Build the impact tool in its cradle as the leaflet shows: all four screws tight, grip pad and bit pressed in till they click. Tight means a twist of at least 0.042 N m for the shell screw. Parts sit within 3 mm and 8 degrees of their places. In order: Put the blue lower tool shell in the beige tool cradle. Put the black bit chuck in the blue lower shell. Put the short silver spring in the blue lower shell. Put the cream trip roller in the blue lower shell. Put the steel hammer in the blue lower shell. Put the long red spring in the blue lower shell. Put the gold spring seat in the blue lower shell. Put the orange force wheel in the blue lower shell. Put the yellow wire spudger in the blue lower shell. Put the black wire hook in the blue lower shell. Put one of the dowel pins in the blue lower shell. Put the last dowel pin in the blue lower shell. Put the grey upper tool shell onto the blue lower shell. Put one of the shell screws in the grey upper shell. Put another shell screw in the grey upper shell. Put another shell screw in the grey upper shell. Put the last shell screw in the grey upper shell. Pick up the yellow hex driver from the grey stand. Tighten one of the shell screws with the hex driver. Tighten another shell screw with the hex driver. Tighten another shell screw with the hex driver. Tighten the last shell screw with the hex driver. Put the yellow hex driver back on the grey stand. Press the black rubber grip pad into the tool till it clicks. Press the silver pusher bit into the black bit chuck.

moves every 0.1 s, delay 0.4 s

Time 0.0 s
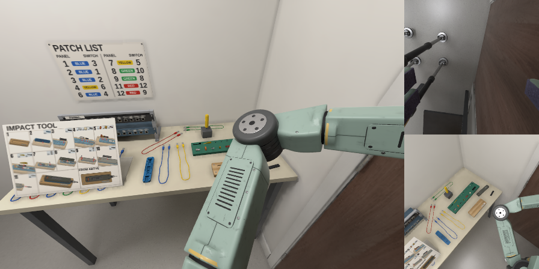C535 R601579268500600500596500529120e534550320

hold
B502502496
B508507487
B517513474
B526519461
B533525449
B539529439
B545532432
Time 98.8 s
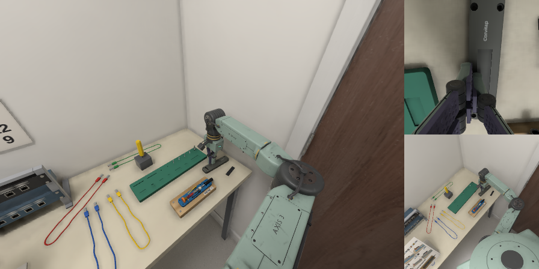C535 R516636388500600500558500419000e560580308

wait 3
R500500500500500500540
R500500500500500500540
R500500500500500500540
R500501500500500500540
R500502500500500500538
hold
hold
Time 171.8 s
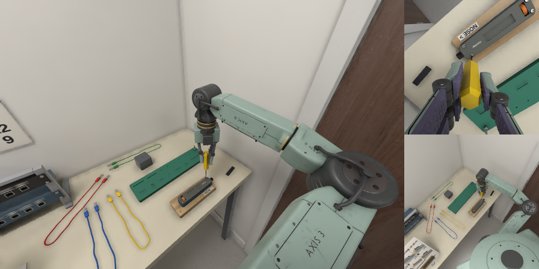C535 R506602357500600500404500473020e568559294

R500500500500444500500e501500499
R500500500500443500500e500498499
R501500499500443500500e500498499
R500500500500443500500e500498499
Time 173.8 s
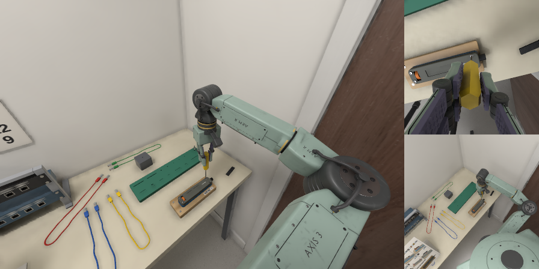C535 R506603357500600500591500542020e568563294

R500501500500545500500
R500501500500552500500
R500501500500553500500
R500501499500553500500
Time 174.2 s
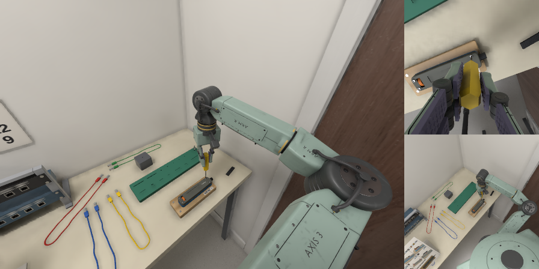C535 R506604357500600500596500526020e568562294

R500501499500554500500
R500501500500553500500e499495498
R500501500500552500500
R500501500500553500500e500501501
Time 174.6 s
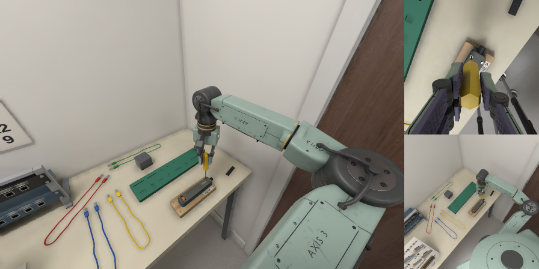C535 R506604357500600500591500458020e567555292

R500501500500554500500e501503501
R500501500500553500500e500501501
R500501500500553501500e500502501
R500501500500553500500
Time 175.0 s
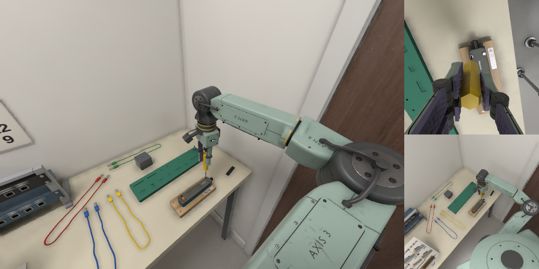C535 R506604357500600500535500406020e566551290

R500501500500553500500e500503502
R500501500500554500500
R499501500500554501500e501504501
R500501500500554501500e501504501
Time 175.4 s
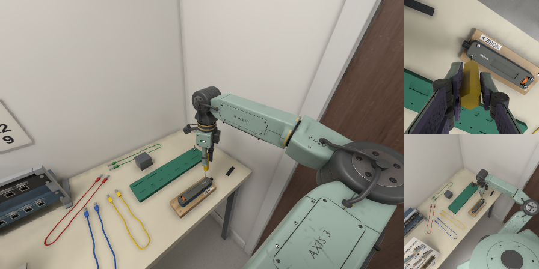C535 R506604357500600500459500409020e567551290

R499501500500552500500e500501501
R499501500500553500500e500502502
R500501500500553500500
R500501501500553501500e501504501
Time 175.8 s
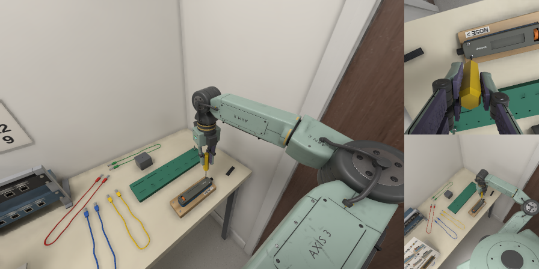C535 R506604357500600500407500464020e567551290

R500501500500550501500e501504501
R500501501500531500500
hold
R500501500500502500500
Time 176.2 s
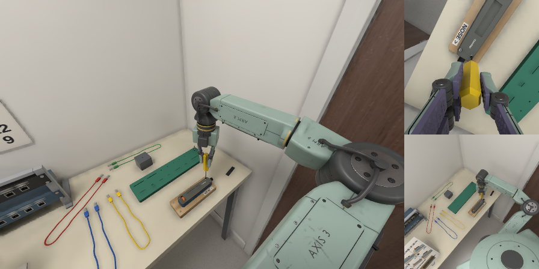C535 R506604357500600500412500548020e567551290

hold
R500501500500503500500
R500501500500519500500e500501500
R500501500500533500500e501506502
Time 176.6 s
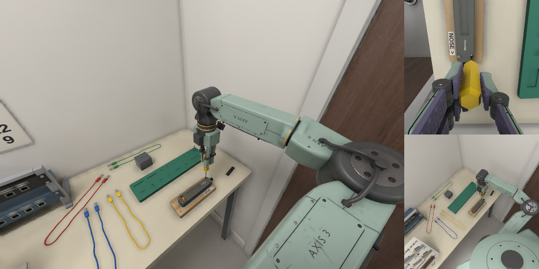C535 R506604357500600500436500577020e567551290

R500501500500526500500
hold
hold
hold
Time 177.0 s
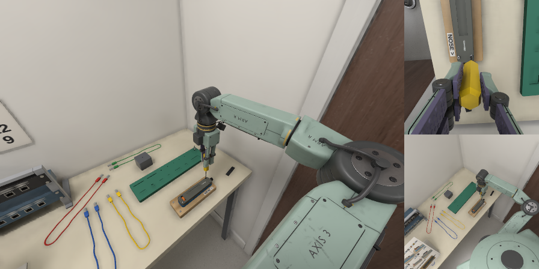C535 R506604357500600500452500588020e567551290

R500501500500519500500
R500501500500536500500e499497499
R500501500500528500500
hold
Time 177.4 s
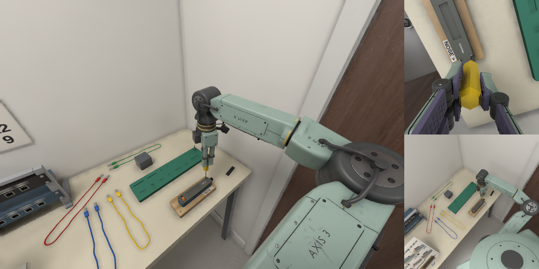C535 R506604357500600500467500594020e567552291

hold
R500501500500500500500
R500501501500503500500
R500501501500519500500
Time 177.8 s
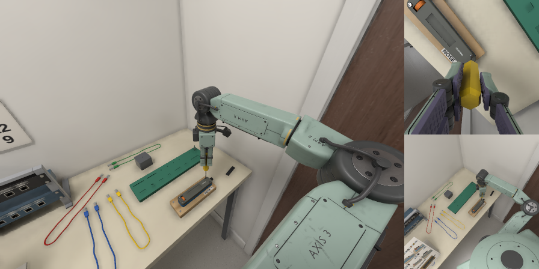C535 R506604357500600500500500600020e566550290

R500501500500533500500
R500501500500527500500
hold
hold
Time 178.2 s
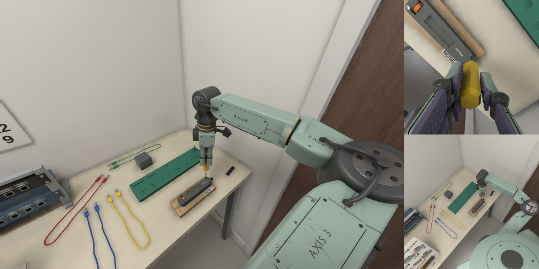C535 R506604357500600500503500600020e566550290

hold
R499501500501487500500e503508502
R499500500501475500500
R500496500500476500500
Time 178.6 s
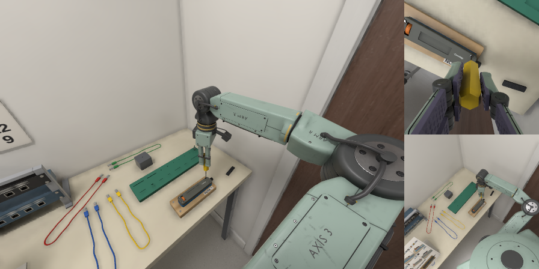C535 R506604357500600500535500594020e565546289

R500492501500484500500
R500493500500492500500
hold
hold
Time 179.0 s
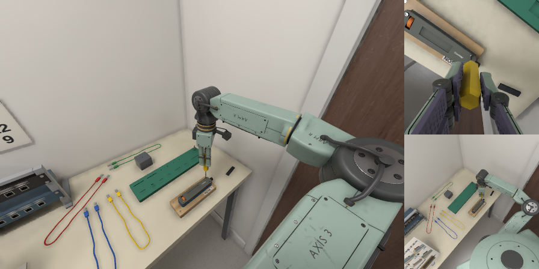C535 R506604357500600500519500598020e566549290

hold
R500499500500478500500
R500497500500455500500
R500497500500445500500
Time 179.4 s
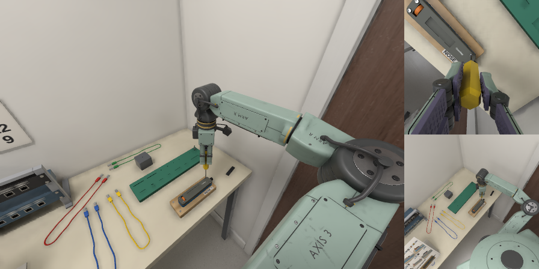C535 R506602357500600500504500600020e566549290

R501498499500444500500
R501499498500445500500
R502499498500444500500e502507501
R502499498500445499500
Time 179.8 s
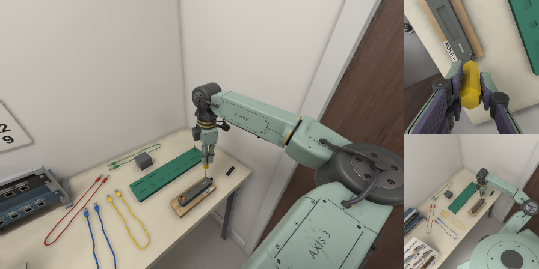C535 R506601357500600500463500593020e567552291

R502499498500444499500e502505500
R502500497500444500500e501498497
R503500497499443500500
R503499497500444500500e502497495
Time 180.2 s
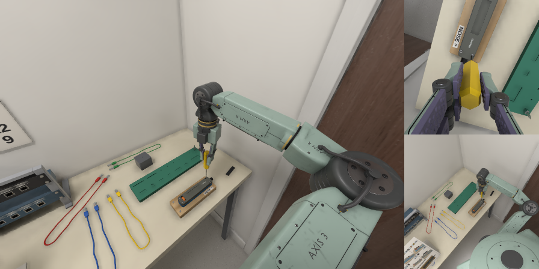C535 R507601356500600500407500538020e568558292

R502500497500444500500e502498496
R503500496500444500500e502497495
R503500497500444500500e503500496
R503500497500445500500e502502498
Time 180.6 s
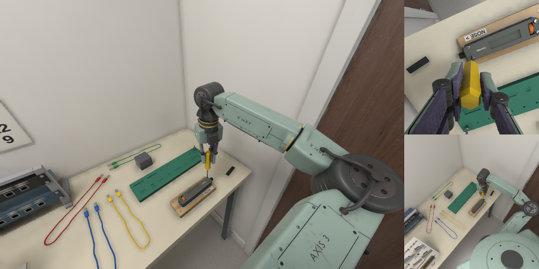C535 R508601355500600500414500450020e569559291

R503500497500444500500e502499496
R503500497500443500500
R503500498500444500500e501498497
R502501498499445499500e501499498
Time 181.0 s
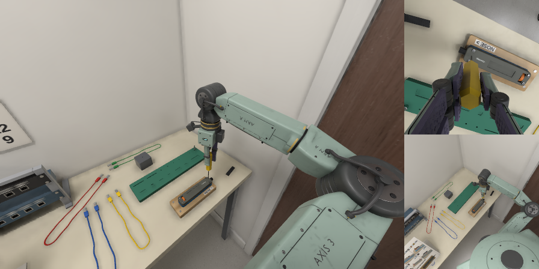C535 R509601354500600500467500406020e570558290

R502501498500445499500e500497498
R501501499500443500500e501500498
R502500499500444500500e501501499
R501501499500444500500e501499498
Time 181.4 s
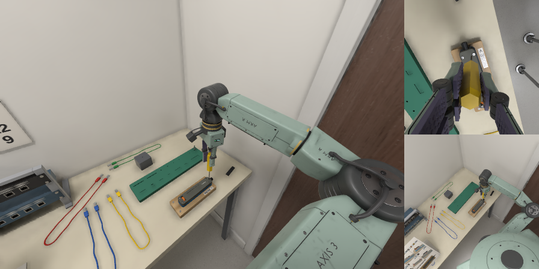C535 R510601353500600500546500411020e571559288

R500501500500445500500
R500502500500443500500
R500503500500447500500
R500502500500467499500
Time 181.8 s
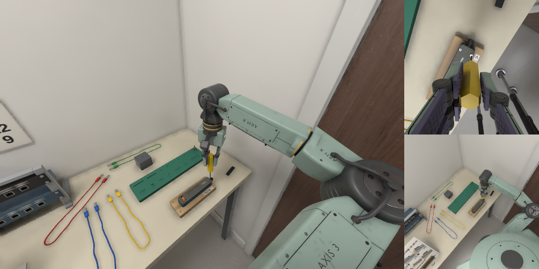C535 R511601352500600500596500472020e571559288

hold
R500500500500498500500
hold
hold
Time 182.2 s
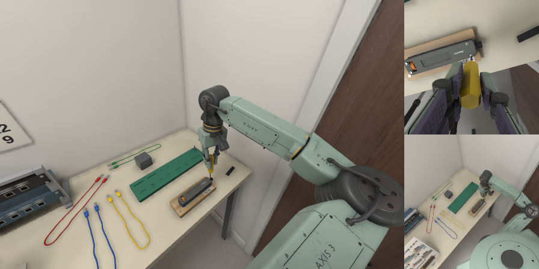C535 R511602352500600500589500546020e572564289

R500501500500503500500e499495499
R499502500500506500500
R499504500500511500500
R500504500500519500500
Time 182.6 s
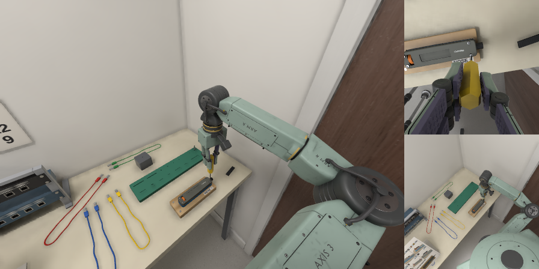C535 R511602352500600500586500550020e572565290

R501503500500534500500
R501502500500548500500
R500501500500555500500
R500501500500556500500
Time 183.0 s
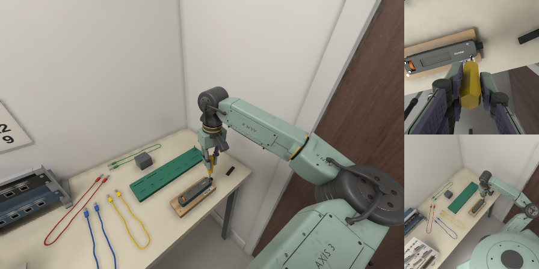C535 R510603352500600500592500539020e572563289

R500501500500556500500
R500501500500556500500e495477492
R500501500500557500500e497486495
R500501500500557500500e499495498
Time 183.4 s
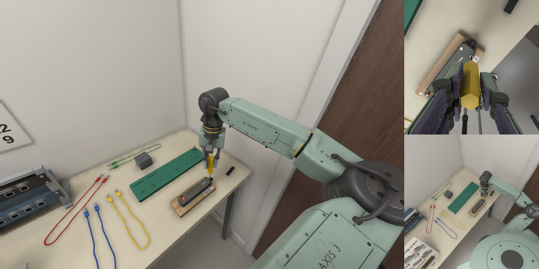C535 R511604352500600500596500471020e572559287

R499501500500556500500e500502501
R499501500500556500500e500501501
R499501500500555500500e499497499
R500501500500557500500e500500500
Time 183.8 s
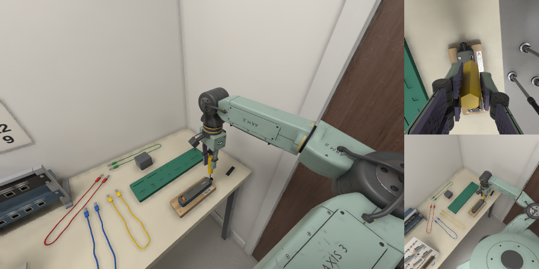C535 R511604352500600500534500406020e570551284

R500501500500556500500e500500500
R500501500500557500500e501503501
R500501500500557500500e500501501
R500501500500558500500e501503501
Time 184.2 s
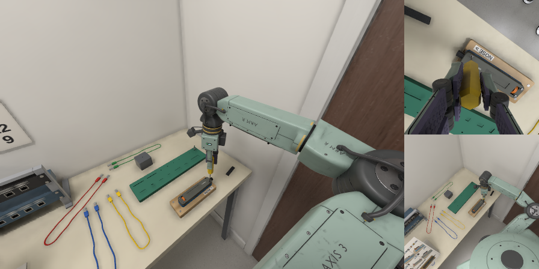C535 R510603352500600500464500407020e570550284

R500501500500558500500
R500501500500557500500e500501501
R500501500500556500500e500500500
R499501501500555500500e500504503
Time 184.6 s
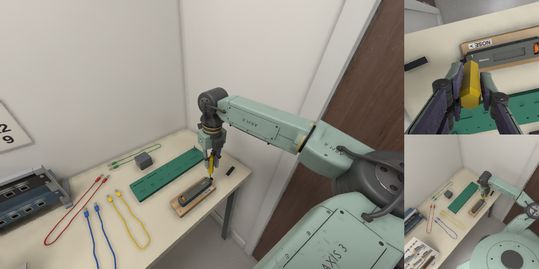C535 R510604352500600500407500463020e570551284

R500501501500557500500e500500500
R500501500500558500500e501504501
R500501500500556500500e500499499
R500501500500557500500e500500500
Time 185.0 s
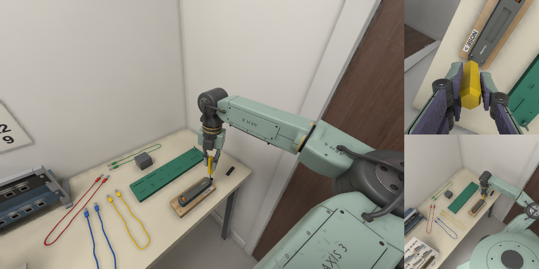C535 R510604352500600500410500543020e570551284

R500501500500557500500e500499499
R500501500500554500500
R500501500500535500500
hold
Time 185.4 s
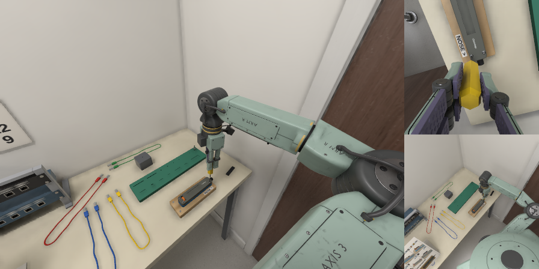C535 R510604352500600500470500595020e570551285

hold
hold
R500497500500499500500
R500493500500497500500
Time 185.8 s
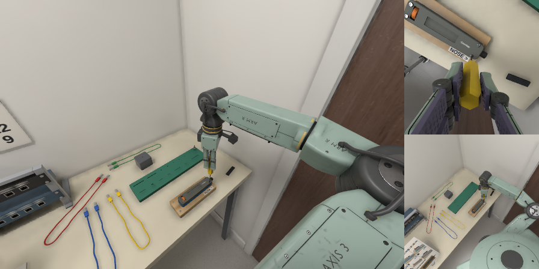C535 R510603352500600500531500595020e569547283

R500493500500495500500
R500497500500490500500
R500500500500473500500
R500500501500455500500e505520508
R500500500500445500500
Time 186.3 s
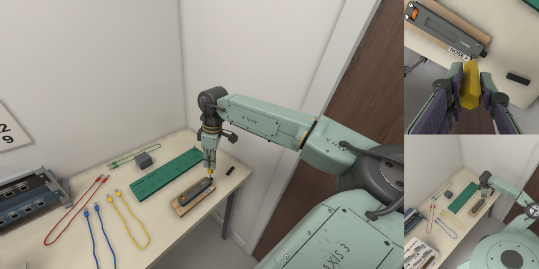C535 R510602352500600500529500596020e569547283

R499501500500444500500
R500501500500442500500
R500500500500444500500e501509504
R500500500500443500500e500503502
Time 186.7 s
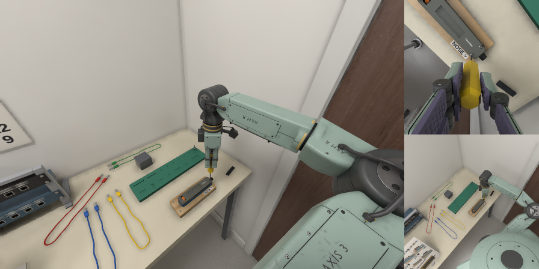C535 R510602352500600500492500600020e570551285

R499500500500443500500e500503502
R500500500500444500500e500500500
R500500500500443500500
R500500499500444500500e500497498
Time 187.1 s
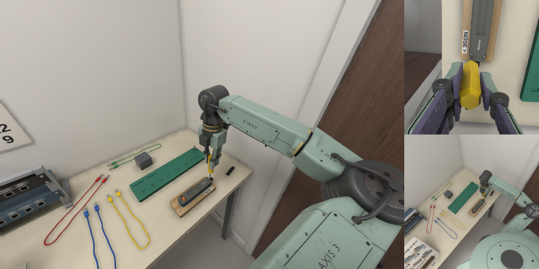C535 R510602352500600500422500562020e571559287

R500500500500444500500e500498499
R501500500500443500500e500497498
R500500500500444500500e500500500
R500500500500443500500e501502500
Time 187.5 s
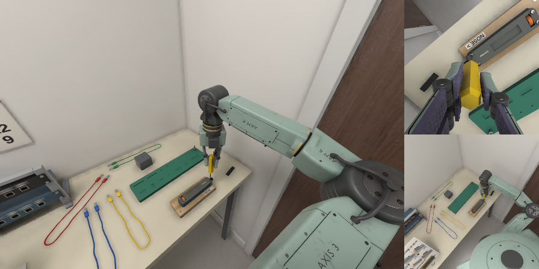C535 R510602352500600500401500484020e571560288

R500500500500443500500e500498499
R500501500500443500500
R500500500500442500500e500498499
R500500500500444500500e501500499
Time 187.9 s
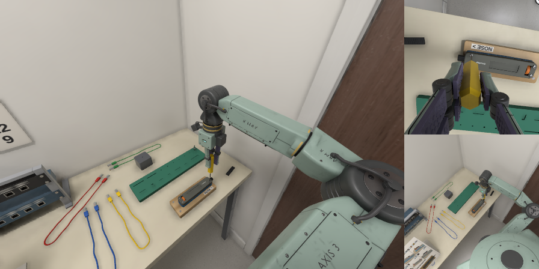C535 R510602352500600500454500411020e571559288

R501499500500443500500e500496498
R500500500500443500500e500500500
R500500500500443500500e500501501
R500500500500442500500e500500500
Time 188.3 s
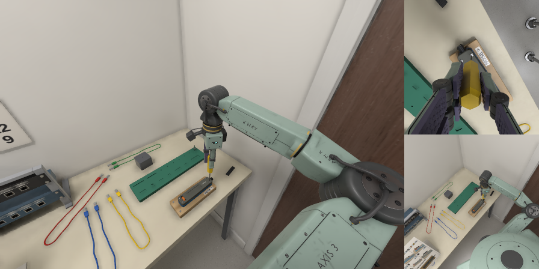C535 R510602352500600500534500406020e571559288

R500500500500444500500e500503501
R500500500500444500500e501507502
R500500500500446500500e500500500
R500500501500465499500
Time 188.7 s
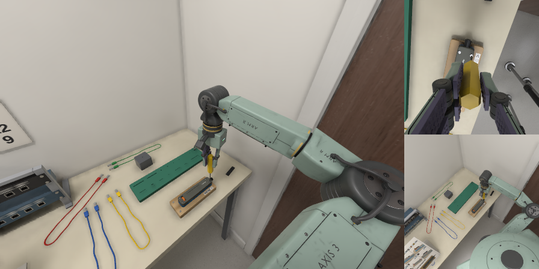C535 R510602352500600500593500462020e571559288

R500500500
R500500500500498500500
hold
hold
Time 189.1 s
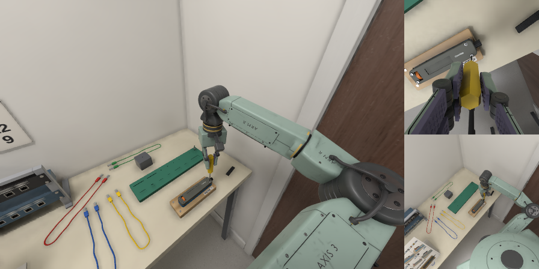C535 R510602352500600500595500531020e571560288

R500501500500502500500
R500503500500506500500
R500504500500512500500
R500504500500519500500e500493496
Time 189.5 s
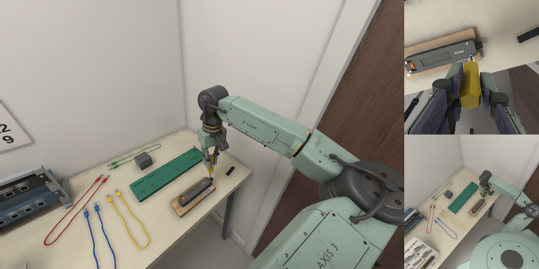C535 R510602352500600500591500542020e571560288

R500503500500533500500e499487494
R500501499500547500500
R500501499500554500500
R500501500500555500500
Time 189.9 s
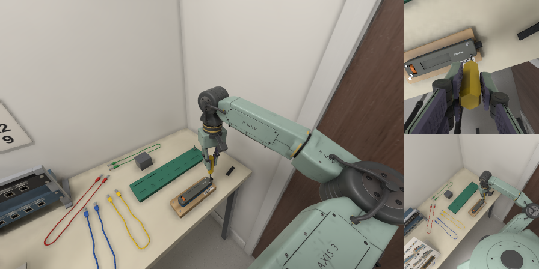C535 R510603352500600500595500530020e571559287

R500501500500555500500e499493497
R500501500500555500500e499496499
R500501500500556500500e501503501
R500501500500555500500
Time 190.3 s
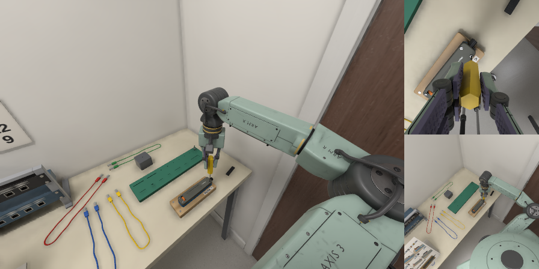C535 R511604352500600500596500473020e571553285

R500501500500556500500e500500500
R500501500500556500500e500501500
R500501500500555500500e500503502
R500501500500556500500e500501501
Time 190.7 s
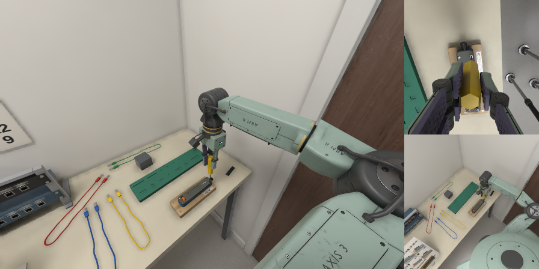C535 R511604352500600500547500412020e570551284

R499501500500555500500e500502502
R499501500500555500500e500501501
R500501500500556500500e499497499
R500501500500555500500e500500500
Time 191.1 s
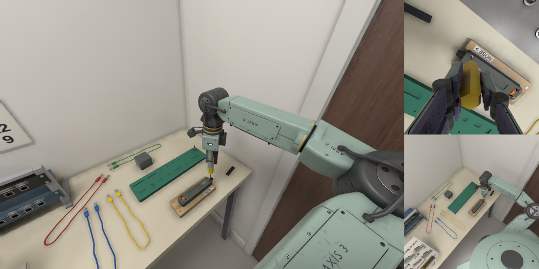C535 R511604352500600500458500409020e570551284

R500501500500556500500e500500500
R500501501500557500500e500503502
R500501501500556500500
R500501501500556500500e500501501
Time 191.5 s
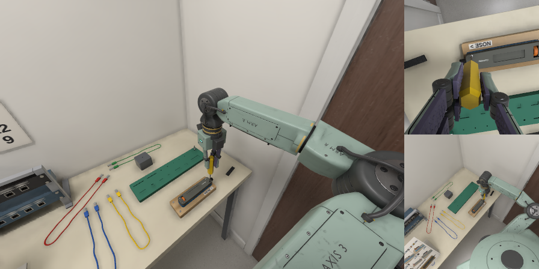C535 R510604352500600500409500458020e570551284

R500501500500556500500e500500500
R500501500500557500500e501505502
R500501500500557500500e500500500
R500501500500555500500e501504502
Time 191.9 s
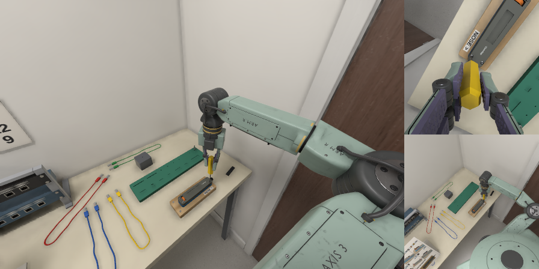C535 R510604352500600500407500537020e570550284

R500501500500555500500e500500500
R500501500500551500500
R500501500500532500500
R500501500500513500500
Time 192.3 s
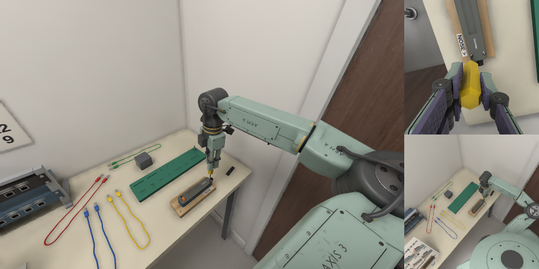C535 R510604352500600500464500593020e570551284

hold
hold
R500497500500498500500
R500493500500497500500
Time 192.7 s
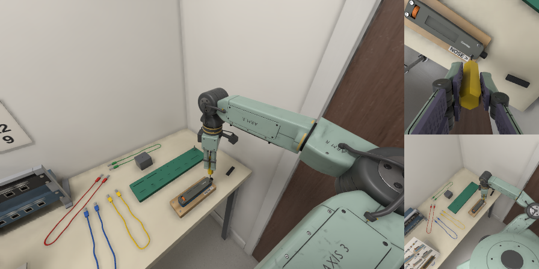C535 R511604352500600500530500595020e569548284

R500493500500495500500
R500497500500490500500
R500500501500473500500
R500500501500455500500
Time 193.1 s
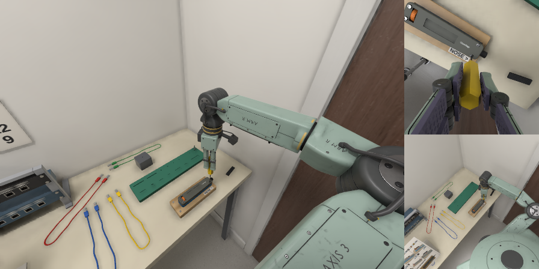C535 R511604352500600500532500595020e569548283

R500500500500445500500e505523509
R499500500500443500500
R500501500500443500500
R500501500500443500500e501510504
